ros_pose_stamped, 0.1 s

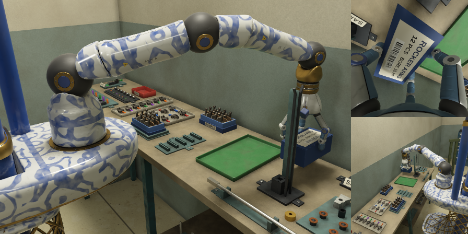R 632 -281 102, 0 0 -100, -6 100 0, 80, tips 0 -62 146, 33 24 146, -33 25 146. Base. Camera -173 -809 539, 52 77 -37, 82 -57 -4
pose: {position: {x: 0.6322, y: -0.2814, z: 0.1021}, orientation: {x: 0.028, y: -1.000, z: -0.001, w: 0.001}}
gripper: {position: 0.0802}
thumb: {thumb_x: 0.0000, thumb_y: -0.0622, thumb_z: 0.1458}
index: {index_x: 0.0327, index_y: 0.0244, index_z: 0.1458}
middle: {middle_x: -0.0331, middle_y: 0.0247, middle_z: 0.1458}
base: {forward: 0.0000, left: 0.0000, turn_left: 0.000}

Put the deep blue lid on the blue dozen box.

pose: {position: {x: 0.6270, y: -0.2549, z: 0.1394}, orientation: {x: -0.011, y: -1.000, z: -0.001, w: 0.003}}
gripper: {position: 0.0653}
thumb: {thumb_x: 0.0000, thumb_y: -0.0293, thumb_z: 0.1425}
index: {index_x: 0.0281, index_y: 0.0046, index_z: 0.1423}
middle: {middle_x: -0.0244, middle_y: -0.0010, middle_z: 0.1398}
base: {forward: 0.0000, left: 0.0002, turn_left: 0.000}
